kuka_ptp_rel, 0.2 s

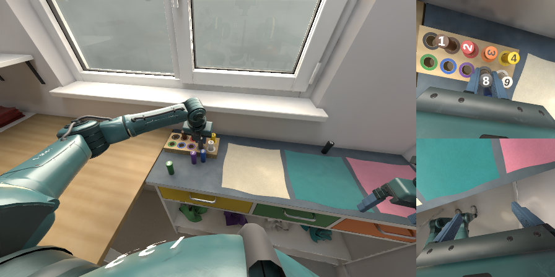R joints 31 72 -31 106 75 -96 25, 400 -413 878, 0 0 -100, 0 -100 0, 110. L joints 68 35 -75 88 56 -80 56, 573 180 854, 33 3 -94, 9 -100 0, 24. Torso joints 368. Base. Head 15 42. Camera 110 22 1303, 72 19 -67, 26 -97 0

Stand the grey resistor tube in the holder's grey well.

L: PTP_REL {A1 -0.46, A2 -0.11, A3 -0.14, A4 -0.30, A5 -0.38, A6 0.51, A7 0.00}
L: GRIP(19.8)
